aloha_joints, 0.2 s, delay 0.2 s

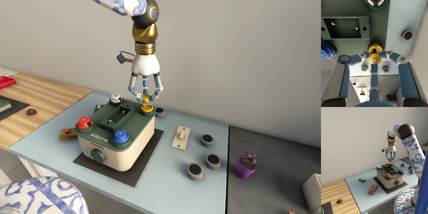R joints -33 28 -43 93 20 67 9, 530 10 204, 0 0 -100, 92 -40 0, 26, tips 0 -21 146, 19 11 146, -18 10 146. Torso joints 541. Base. Camera 133 -267 495, 72 39 -57, 51 -86 5
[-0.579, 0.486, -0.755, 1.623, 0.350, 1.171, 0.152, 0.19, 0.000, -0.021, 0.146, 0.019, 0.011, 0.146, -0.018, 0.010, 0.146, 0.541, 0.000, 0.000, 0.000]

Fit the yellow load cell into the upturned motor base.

[-0.558, 0.520, -0.737, 1.646, 0.374, 1.121, 0.139, 0.08, 0.000, -0.013, 0.143, 0.009, 0.006, 0.142, -0.009, 0.004, 0.141, 0.541, 0.000, 0.000, 0.000]
